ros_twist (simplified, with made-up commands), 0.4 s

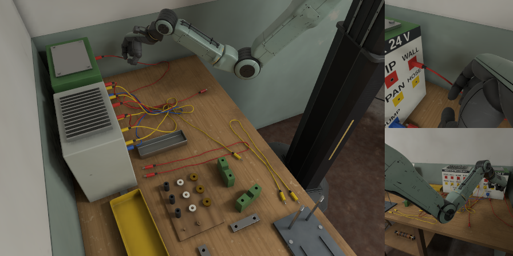R 768 -197 156, 46 20 -87, 40 -92 1, 7, tips 22 38 128, 24 75 131, 8 52 89, -14 49 79. Base. Camera 647 813 827, -10 -66 -74, -99 15 -1

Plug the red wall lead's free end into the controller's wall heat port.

twist: {linear: {x: -0.007, y: 0.016, z: -0.034}, angular: {x: -0.01, y: 0.01, z: 0.08}}
gripper: {position: 0.006}
thumb: {thumb_x: 0.000, thumb_y: 0.000, thumb_z: 0.000}
index: {index_x: 0.000, index_y: 0.000, index_z: 0.000}
middle: {middle_x: 0.000, middle_y: 0.001, middle_z: 0.003}
ring: {ring_x: 0.000, ring_y: 0.000, ring_z: 0.003}
cmd_vel: {linear: {x: 0.000, y: 0.000}, angular: {z: 0.000}}
